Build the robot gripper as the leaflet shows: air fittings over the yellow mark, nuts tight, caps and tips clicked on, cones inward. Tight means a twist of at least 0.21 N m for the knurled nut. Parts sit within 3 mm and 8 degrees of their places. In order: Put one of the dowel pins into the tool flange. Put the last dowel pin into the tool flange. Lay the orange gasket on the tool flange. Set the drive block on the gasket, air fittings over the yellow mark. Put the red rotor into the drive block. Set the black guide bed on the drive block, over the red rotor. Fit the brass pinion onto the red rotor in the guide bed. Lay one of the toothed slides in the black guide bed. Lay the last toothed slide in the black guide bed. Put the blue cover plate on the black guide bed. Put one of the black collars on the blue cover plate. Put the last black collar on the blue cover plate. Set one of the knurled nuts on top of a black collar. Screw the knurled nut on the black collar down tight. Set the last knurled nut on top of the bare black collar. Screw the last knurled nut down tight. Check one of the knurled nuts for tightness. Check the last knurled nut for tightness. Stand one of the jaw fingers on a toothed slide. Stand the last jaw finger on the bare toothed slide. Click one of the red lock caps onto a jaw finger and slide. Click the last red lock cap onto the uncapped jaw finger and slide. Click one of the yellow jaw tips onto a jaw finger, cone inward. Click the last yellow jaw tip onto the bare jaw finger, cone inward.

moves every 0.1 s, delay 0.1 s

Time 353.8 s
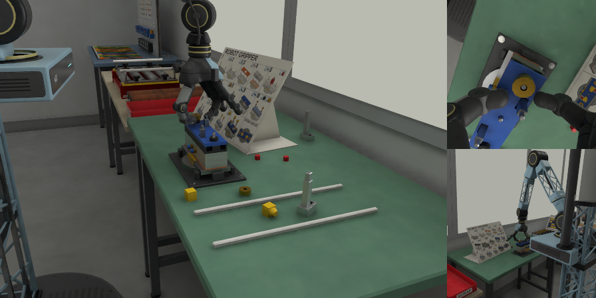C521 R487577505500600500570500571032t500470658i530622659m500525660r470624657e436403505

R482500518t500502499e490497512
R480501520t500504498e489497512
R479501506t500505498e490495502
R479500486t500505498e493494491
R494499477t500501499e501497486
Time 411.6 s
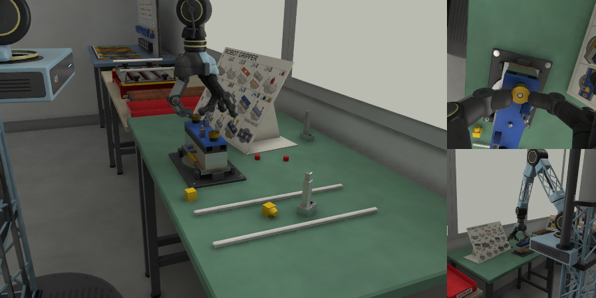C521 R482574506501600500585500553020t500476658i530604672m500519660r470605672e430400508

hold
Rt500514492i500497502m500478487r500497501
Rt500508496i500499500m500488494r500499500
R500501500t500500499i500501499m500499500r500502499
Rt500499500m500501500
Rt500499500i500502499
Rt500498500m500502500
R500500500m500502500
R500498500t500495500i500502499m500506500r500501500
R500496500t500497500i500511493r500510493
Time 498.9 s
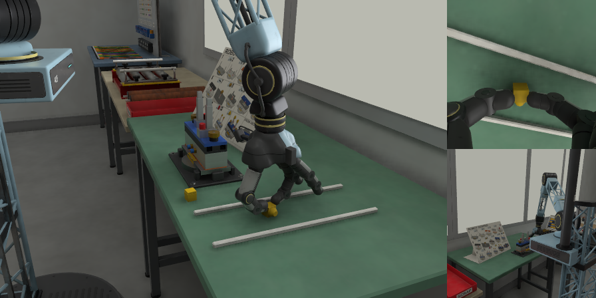C521 R526600426506600504580493560016t500479658i530620661m500517659r470617663e465433448

R500497500
R499489502
R496478506500501500500t500504498m500495498r500498501
R493466511i500499500m500494498r500497502
R491457516500502500500i500499501m500493497r500496503
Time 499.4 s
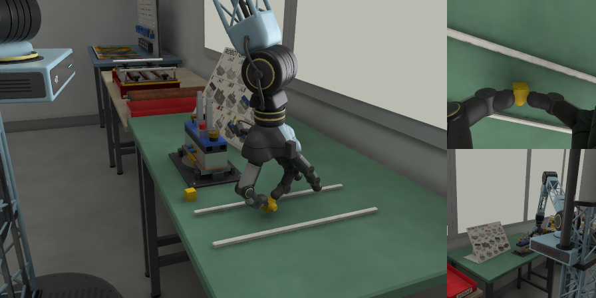C521 R525594428506600504580493559015t500479657i530618663m500517660r470613666e461426451

R489452519500502501500t500505498i500499501m500492496r500496503
R488449521500503501500m500491496r500495503
R488449521t500506497i500499500m500490495r500495503
R487450521500503501500
R487450521501503501500t500507497i500498502m500489494r500496502
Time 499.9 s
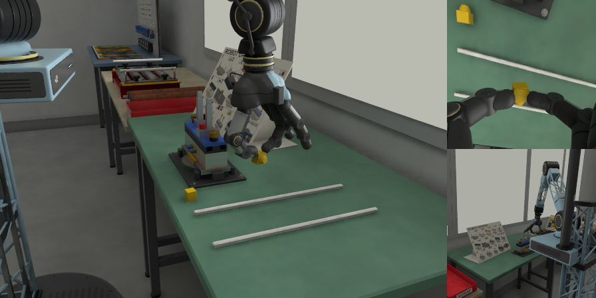C521 R520571437507600503582493556015t500479658i530615665m500517660r470608670e448411460

R488450522501503501500t500508497i500493505m500488494r500495503
R487452522500503501500e465475523
R486457525500503501500t500509496m500486493r500495503
R482469532500505501500i500497502m500485492r500495502
R477482539501507501500t500509495i500497502m500484491r500495502
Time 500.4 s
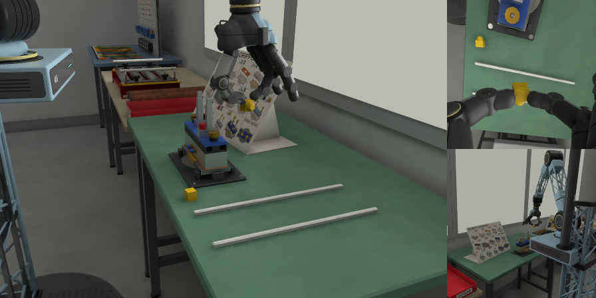C521 R512545450507600503586493551015t500480658i530607671m500517661r470601674e425395474

R474493544501508501500
R473498547500507501500r500498501
R472500548500505501500
R472499548500504500500
R471500548501504500500
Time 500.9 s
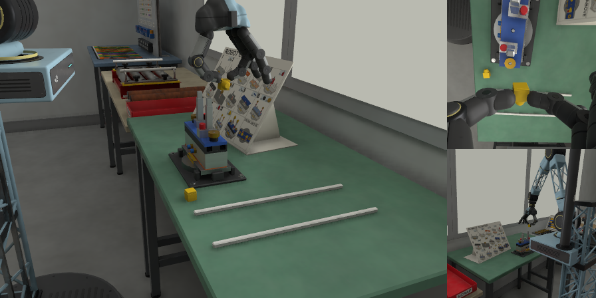C521 R500542471507600502591493541015t500480658i530604672m500517660r470596675e415390481

R472501547501504501500
R475505542500503501500
R481510533500502500500r500499501
R488511521
R494509509
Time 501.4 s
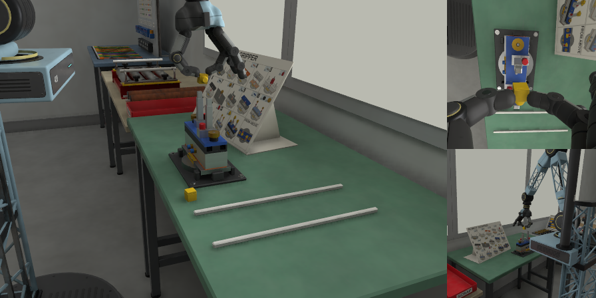C521 R486544495507600502593493535015t500480658i530604672m500517660r470596676e406387488

R499505502501500501500
R500502500
hold
hold
R500501500501500499500
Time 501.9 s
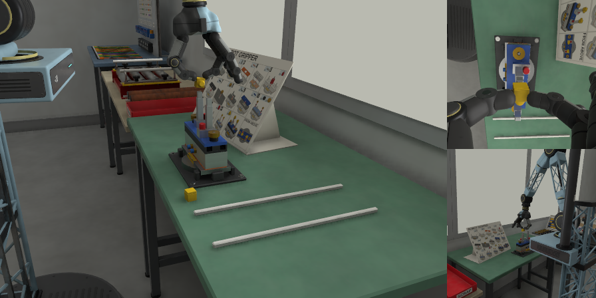C521 R485546496506600503593493535015t500480658i530604672m500517660r470595676e407388488

R499502500501500497500
R499503500501499496500
R499503500502499496500
R500503500502499496500
R499504500502499496500
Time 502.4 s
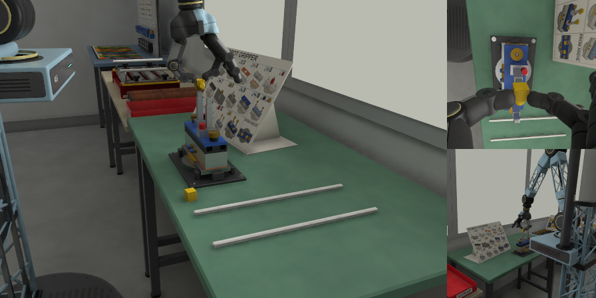C521 R485548496512599505593487536015t500480658i530604672m500517660r470595677e406387487

R499504501502499497500
R500504500
R500505500
R499505501
R499504501
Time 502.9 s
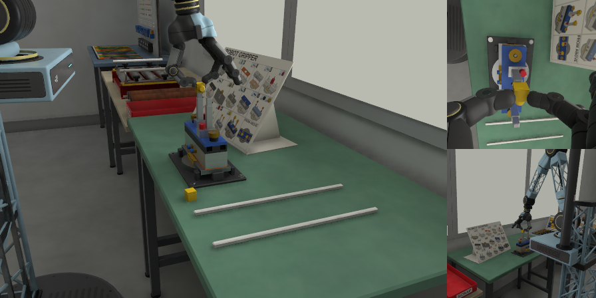C521 R485550497515599507592484536015t500480658i530604672m500517660r470595677e407387486

R500502500
hold
hold
R500503500t500511495m500481489r500501499
R500505500t500515492m500475484
R500506500m500474483
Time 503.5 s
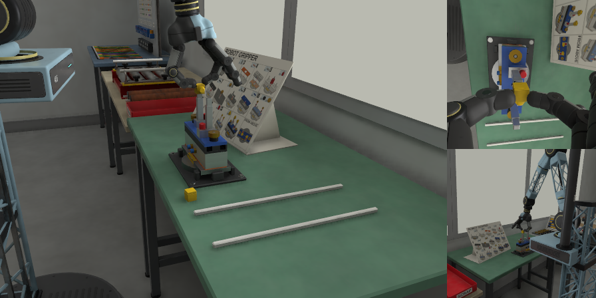C521 R485551497515599507592484536015t500480658i530604672m500518660r470595676e408388487

R500506500t500516491r500499500
R500506500
R499506500
R500508500
R500509500
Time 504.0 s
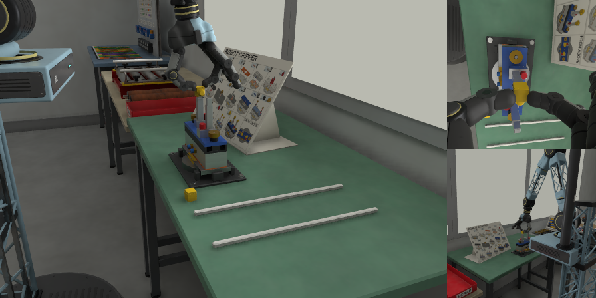C521 R485552497515599507592483536015t500480658i530604672m500518660r470594676e410388487

R500509500
R500509500
R500508500
R500509500
hold
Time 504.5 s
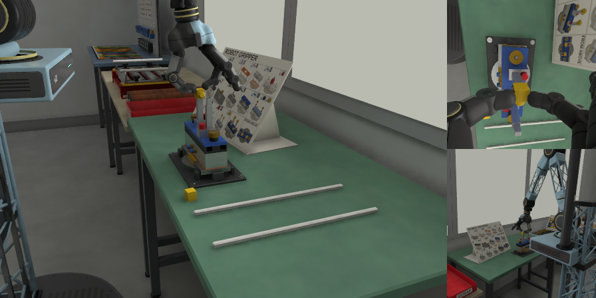C521 R485554497515599507592483536015t500480657i530604672m500519660r470594676e411389487

R500508500
R500505500
R500503500
R500501500
R500499500
R500498500
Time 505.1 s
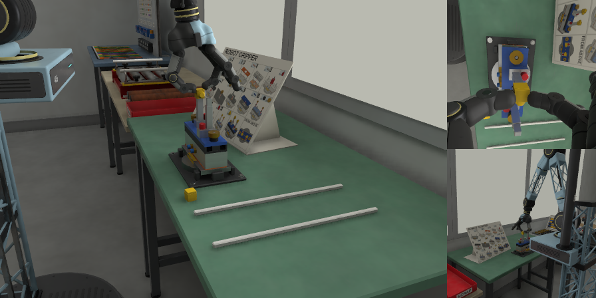C521 R485554497515599507592484536015t500480658i530604672m500518660r470594676e411389487

R500498500
hold
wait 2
Rt500509496m500486493
R500501500t500500499m500499500
Rt500499500m500501500
